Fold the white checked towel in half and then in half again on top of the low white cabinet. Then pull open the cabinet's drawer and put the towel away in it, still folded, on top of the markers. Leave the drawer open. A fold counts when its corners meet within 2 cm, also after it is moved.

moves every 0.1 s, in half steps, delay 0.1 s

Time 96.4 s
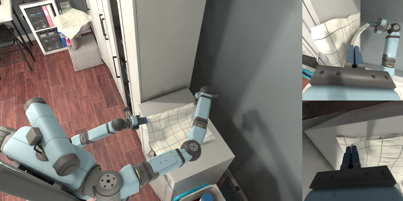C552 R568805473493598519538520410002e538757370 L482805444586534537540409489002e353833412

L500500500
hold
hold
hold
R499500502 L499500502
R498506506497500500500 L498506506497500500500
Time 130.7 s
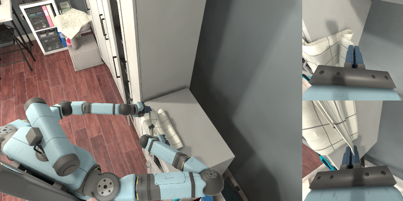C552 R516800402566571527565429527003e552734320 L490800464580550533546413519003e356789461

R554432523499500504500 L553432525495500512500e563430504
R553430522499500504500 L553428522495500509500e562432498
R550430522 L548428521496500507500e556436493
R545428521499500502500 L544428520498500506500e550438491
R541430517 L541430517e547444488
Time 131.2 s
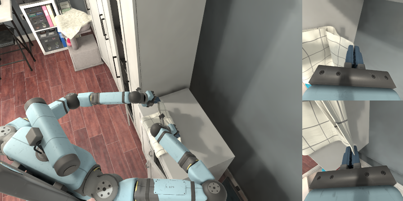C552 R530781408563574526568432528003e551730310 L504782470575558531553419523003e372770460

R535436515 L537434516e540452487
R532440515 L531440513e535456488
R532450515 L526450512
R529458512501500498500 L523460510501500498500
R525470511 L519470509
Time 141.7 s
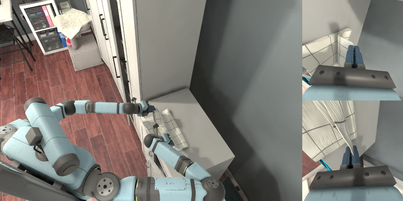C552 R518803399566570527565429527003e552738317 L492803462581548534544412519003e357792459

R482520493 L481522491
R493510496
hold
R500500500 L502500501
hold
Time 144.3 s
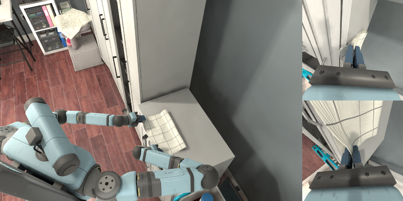C552 R506818393569567529561425526008e551745332 L478818455584541535537409516006e341808453

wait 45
R500498500500500500521 L500500500500500500512
L498498499
R496496499499502502532 L497498497500500500521
R488496495499508504500 L488498495
R481494491499514507500 L478496492e482502506
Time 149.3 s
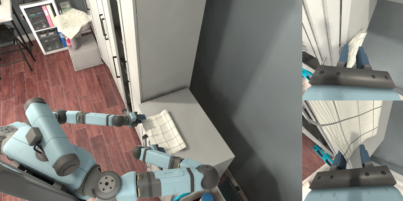C552 R505817393569567527563426525040e551745333 L478817455584540536537409516027e339808453

R474494488496520510500 L469496487e474504506
R468492488495526515504 L463498481500500500507e467508501
R471482488496528517500 L461500474e467514495
R479472490496526520505 L466502466500500500505e472516492
R493462496497522521500 L476510455e481520486
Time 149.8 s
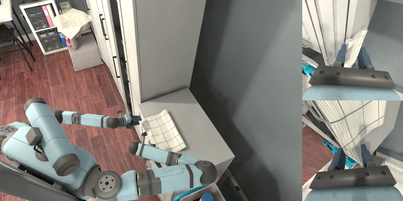C552 R498813390563577510576436512049e551745337 L468817450584540535537409516039e332811453

R503454503496516520505 L485520444501504498500e487524478
R513456506497502516500 L499538441501512496500e493528475
R519464509498488511504 L513554440501518496500e498526475
R526470509499476510500 L524566439501522496500e507524474
R529474512499472507500 L528572437501524496500e511524472
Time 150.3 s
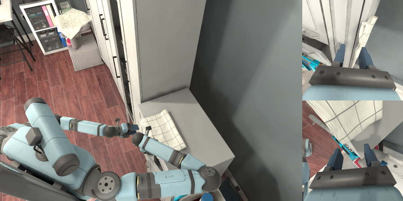C552 R500802391551586507585449512058e552739324 L467827434589538527536407511039e331818446

R523478510499474504500 L533566441502522494500e519522472
R516484509499480504500 L536556449501518496500
R510490506500488503500 L539540457500510497500
R506496502500494500503 L539526465498504499500
R500498500500498500500 L531514477
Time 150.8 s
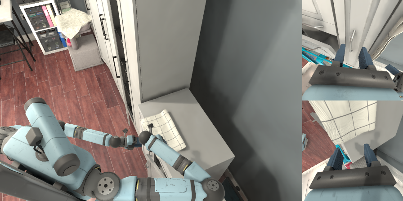C552 R505798393545588515583452528058e552738315 L476841421593534514534406505039e336823439

R500500500 L520508486e522500490
L509504492
hold
hold
hold
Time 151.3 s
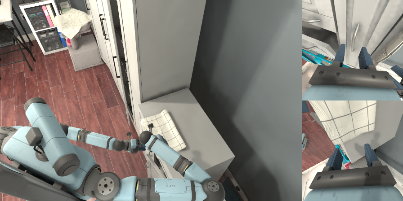C552 R505798393545588515583452528061e552738315 L481843417593534513534406505039e341824436

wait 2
L509502502
L517506504502500501497
L527510505
L533512505
L529510504500502500488
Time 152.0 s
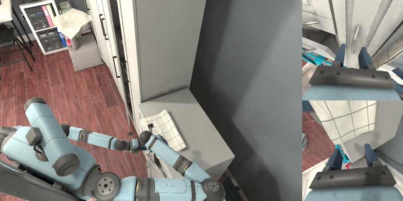C552 R505798393545588515583452529061e552738315 L486845418593534513534406504036e346824434

L519506503
hold
hold
L500500500500500500485
hold
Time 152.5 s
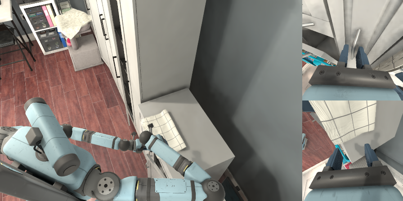C552 R505798393545588515583452529061e552738315 L489846418593534512534406504014e348823434

hold
hold
hold
hold
L500500500504500501490
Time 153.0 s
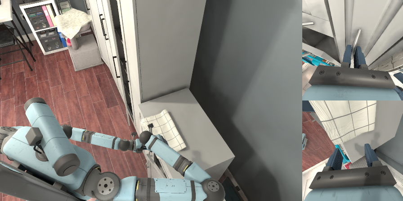C552 R505798393545588515583452528061e552738315 L489846418593534512533406506012e348824433

hold
hold
hold
hold
hold
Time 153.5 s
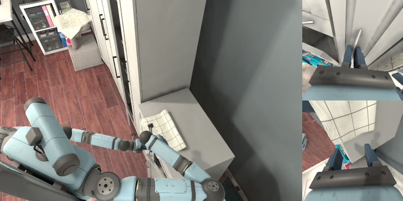C552 R505798393545588515583452529061e552738315 L489846418594533513532406509010e348825431

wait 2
L495500496
L487500494
L474500488512504505500
L453500481
L430500471
L423502467
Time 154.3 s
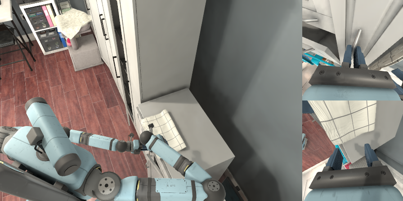C552 R505798393545588515583453529061e552738315 L481846415593533513532406508010e340828430

L427502471512506505500
L430502471
L427502471512506505500
L427502471
L427502471513506506500
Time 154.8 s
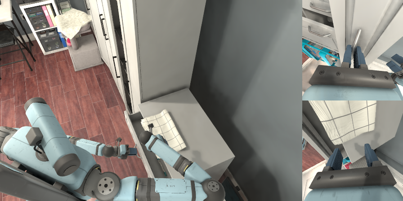C552 R505798393545588515583452529061e552738315 L463846407593533513532406507011e325833427

L429502472
L429502472
L427502474
L432502475512506505500
L439502479
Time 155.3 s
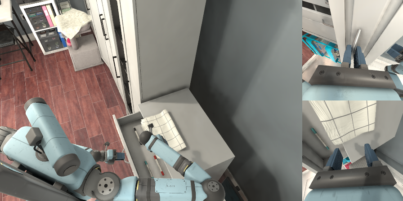C552 R505798393545588515583452528061e552738315 L442846398593534513533406506012e303836420

L452500485512506505500
L465500491
L481500497512506505500
L492500501
hold
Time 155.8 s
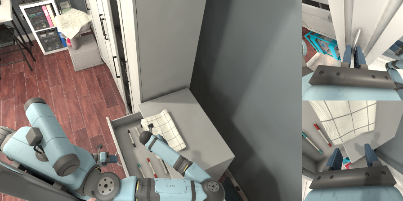C552 R505798393545588515583452529061e552738315 L434846395593534513534406505012e295836418

hold
L497500503510506504507
hold
L496500505510506504516
L492500506509504505500
L489498506505502504508
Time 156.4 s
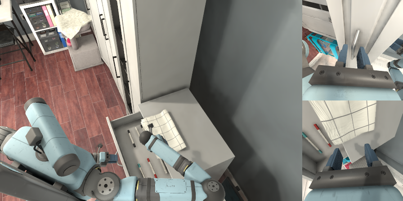C552 R505798393545588515583452529061e552738315 L433846396593536513536407501028e295834420

L480492514502504504500e487478539
L469484529500510506503
L464474548499516507500
L464464556499520510504
L475446560499518510500
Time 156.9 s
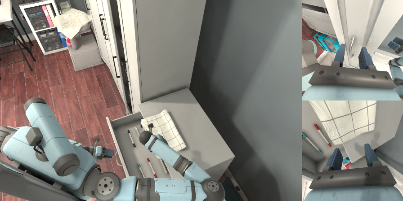C552 R505798393545588515583452528061e552738315 L425840406591541503541409496043e289821439

L487432558499512507504e501408599
L499420552499504507500e513418583
R498500499 L508416549501496508504e522432564
R497504497501504498500 L520422547500492506500e532448549
R495510496501508496503 L533434547500488506503e544464538
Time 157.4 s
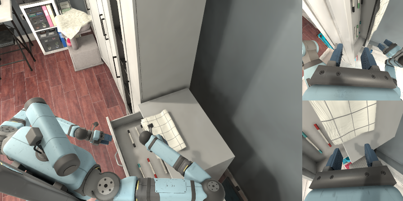C552 R505798393546588515583452527061e552738315 L425819420588547501547412495051e293801460

R490516494501514490500 L556454548500482506500e564486524
R487522491502520486500 L574472549499476504503e580502511
R482526490503524484500 L583482551499474504500e590510504
R484528488503524484500 L586486551500474503503e594512499
R485530490503518484500 L586492548500474503500e593512493
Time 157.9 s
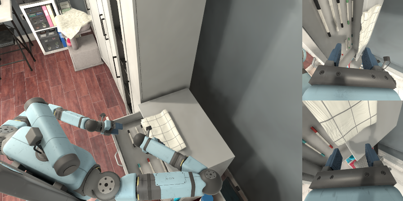C552 R501803391557582508581442513064e552740326 L443811432584551517551414505060e310799463

R489534491503510484500 L584498546502476501503e587510488
R498542496505494485503 L581512544501482498500e575512483
R506550502505478485500 L578524541501488496500e562516480
R512552505502466486500 L572534536502492494500e552518476
R512550505502464486500 L563536534504494493503e544516477
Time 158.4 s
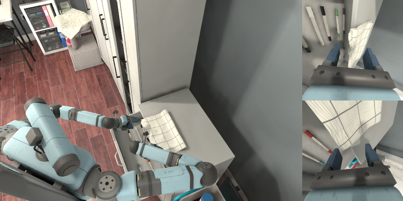C552 R501816390568571517569430516067e551747336 L467815445581550532548414514063e335803459

R510536504504470490500 L547530525504496493500
R506524502502480494500 L529520515
R503510500500490497500 L513510506
R500502500
hold
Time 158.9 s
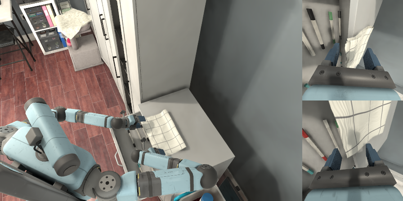C552 R503822391569567529562426526067e551748334 L475819449581547534545412513066e340805456

R500500500
L502502501
R506502502 L506506505500498500500
R512504505e503504484 L511510509498498499500
R518506507502502501500e503510476 L519516514496498499500
R522506508502502501496e501510474 L524518518494498498496
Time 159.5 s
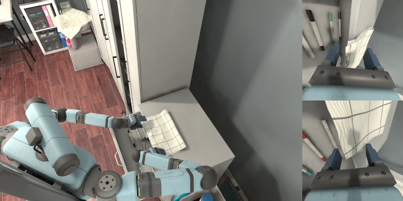C552 R505823392568567529562426526067e551749332 L477822451581547534545412515066e342806455

R521504510 L522516517494496498500
R515500507500500500485 L517510514497498497486
R504494501 L508496507498500499500
R497488497500500500487 L499486502500500500487
R493486496 L496482499e499490510
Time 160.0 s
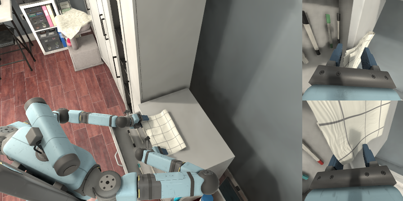C552 R508822393568567528562426525039e551749328 L481822454582547534543412518039e344806454

R491490498500500500475 L494486498500500500475e498490509
R491496498 L494494498
R491500498501500498481 L495502496500500500482
R491504495 L497506497
R493506496 L496510499
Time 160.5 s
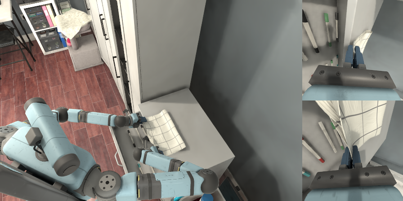C552 R505820392569566529561425524006e551749330 L479820453582546534542411518005e343805455

L499512502
R498508499
hold
hold
hold
R502500501495500506500 L500502500498498509500
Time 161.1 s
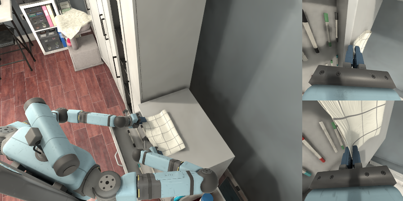C552 R505821392569566529561425524006e551750330 L479820453582545534541411517005e343806454

R503488500492502512500 L502490501494498513500
R504472501491504519500 L503474503491500519500e522454527
R506458502490504523500 L506456502492502522500e529440533
R506440502489504528500 L507438501491500526500e539430531
R503430500487504531500 L504430501487500531500e543426527
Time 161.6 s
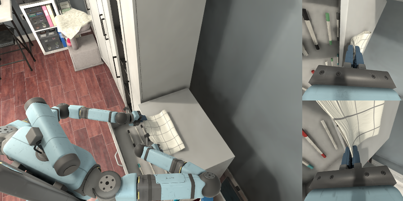C552 R506813392560577523572436527004e552743320 L480813454575559532554419523005e349794461

R498426499487504531500 L500428497487500534500e544426522
R494428495487502531500 L494428495487500534500e541432517
R488428490488500532500 L487428491485500532500e536436513
R481430486489498531500 L482430484485500532500e535438509
R481438486491498526500 L482438484488500529500
